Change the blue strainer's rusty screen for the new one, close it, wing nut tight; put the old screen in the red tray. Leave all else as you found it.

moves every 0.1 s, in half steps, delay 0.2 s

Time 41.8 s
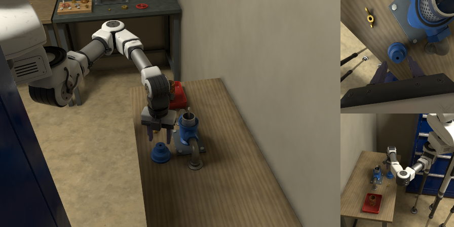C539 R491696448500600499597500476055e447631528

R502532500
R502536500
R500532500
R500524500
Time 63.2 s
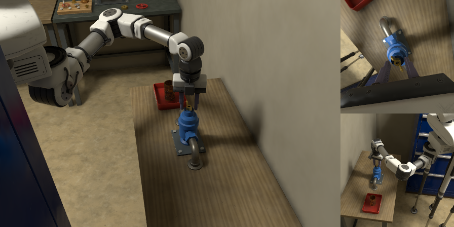C539 R517675467500600500600500492038e448619526

R500500500500500500462
hold
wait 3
R500500500
hold
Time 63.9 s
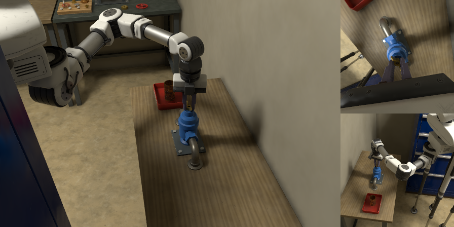C539 R517675467500600500600500492017e448619526

hold
R500500500500514500500
R500500500500540500500
R500500500500560500500
R500500500500566500500
R500500500500566500500
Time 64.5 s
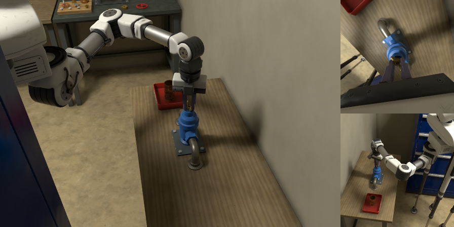C539 R517675467500600500598500478017e448620526

R500500500500566500500
R500500500500566500500e502518502
R500500500498564500500
R500500500498560500500
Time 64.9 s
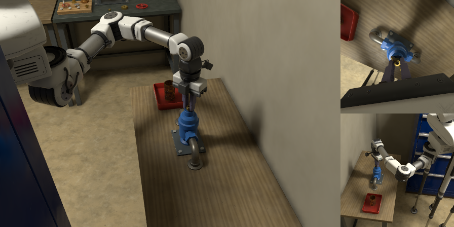C539 R517675467500600500575500434017e448622526

R500500500500552500500
R500500500500546500500
R500500500500544500500
R500500500500534500500
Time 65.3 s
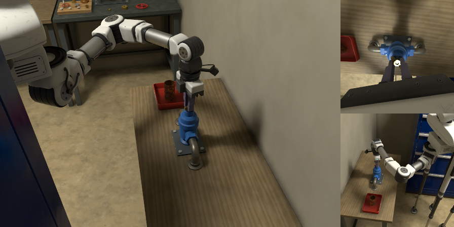C539 R517675467500600500539500408017e449625527

R500500500500516500500
hold
hold
R500500500500530500500
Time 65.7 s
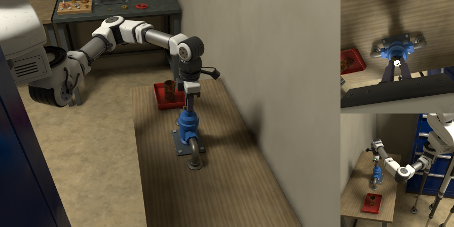C539 R517675467500600500517500401017e449626527

R500500500500560500500
R500500500500570500500
R500500500500570500500
R500500500500572500500
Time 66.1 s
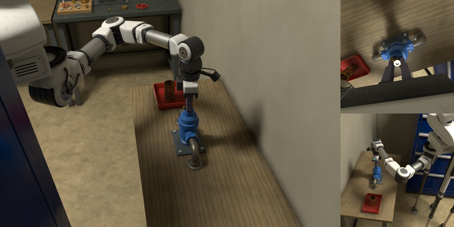C539 R517675467500600500496500400018e449627527

R500500500500568500500
R500500500500544500500
R500500500500520500500
hold
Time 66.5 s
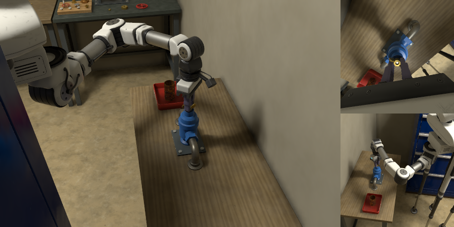C539 R517675467500600500450500414018e450629527

hold
R500500500500508500522
hold
hold
hold
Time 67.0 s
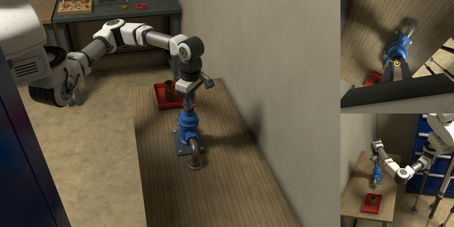C539 R517675467500600500445500417019e450629527

hold
hold
R500492500500500500510
R500478500
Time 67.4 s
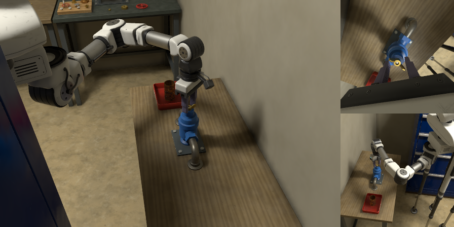C539 R517675467500600500442500418041e450629527

R500460500
R500444500
R495430497
R484420490
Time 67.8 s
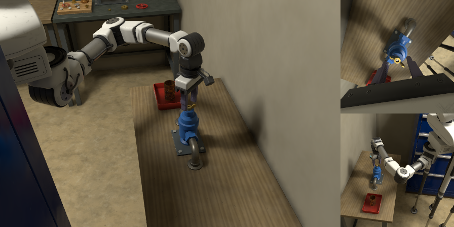C539 R517670467500600500442500418051e450627526

R471424482e485436494
R457436472e475432496
R450452467
R451470469
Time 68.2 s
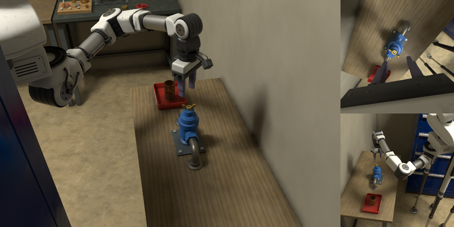C539 R514654465500600500442500418051e449616525

R462484478
hold
hold
R500500500
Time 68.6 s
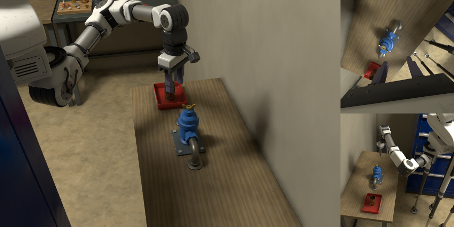C539 R504646459500600500442500418051e445609525

hold
hold
hold
hold
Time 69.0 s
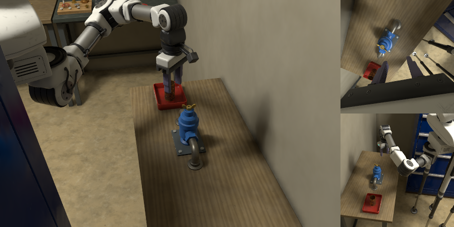C539 R503646459500600500442500418051e445609525

hold
hold
hold
hold
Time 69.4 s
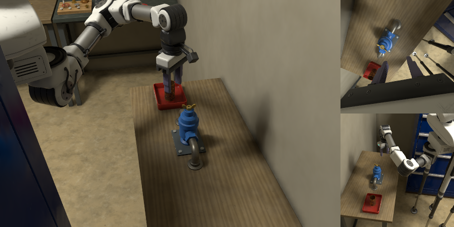C539 R503646459500600500442500418051e445609525

hold
hold
hold
hold
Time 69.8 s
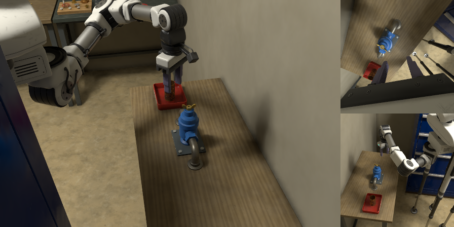C539 R503646459500600500442500418051e445609525

done
